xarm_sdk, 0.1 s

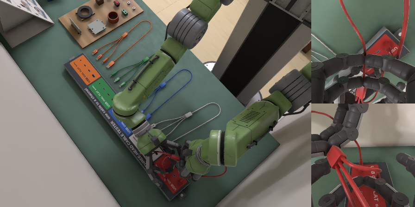R 622 7 78, 22 92 -33, 97 -23 0, 87, tips 18 -46 147, 18 57 147, -18 6 143, -18 -6 143. L 578 29 114, 8 -16 -98, 90 44 0, 0, tips 19 9 131, 18 -5 132, -18 -6 132, -18 8 132. Base. Camera 782 -5 980, -32 -17 -93, -61 79 6
right.set_servo_cartesian([621.9, 7.1, 77.7, 179.6, -71.0, 77.0])
right.set_gripper_position(588)
right.move_thumb(18.4, -46.0, 146.8)
right.move_index(18.4, 57.2, 146.7)
right.move_middle(-18.4, 5.8, 142.7)
right.move_ring(-18.4, -5.7, 142.9)
left.set_servo_cartesian([577.8, 28.5, 114.3, -180.0, 10.0, 116.0])
left.set_gripper_position(0)
left.move_thumb(18.6, 8.5, 131.4)
left.move_index(18.4, -4.6, 131.5)
left.move_middle(-18.4, -6.0, 132.0)
left.move_ring(-18.4, 7.8, 131.9)
base.move(0.0, 0.0, 0.0)

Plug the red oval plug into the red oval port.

right.set_servo_cartesian([623.5, -4.2, 78.2, 179.6, -71.0, 77.0])
right.set_gripper_position(587)
right.move_thumb(18.4, -46.5, 146.3)
right.move_index(18.4, 57.3, 146.6)
right.move_middle(-18.4, -2.3, 139.4)
right.move_ring(-18.4, 2.5, 139.6)
left.set_servo_cartesian([576.8, 33.5, 119.0, -180.0, 10.0, 116.0])
left.move_thumb(18.7, 1.1, 126.3)
left.move_index(18.4, 6.4, 124.4)
left.move_middle(-18.4, 6.0, 124.7)
left.move_ring(-18.4, -3.6, 124.7)
base.move(0.1, 0.0, 0.0)
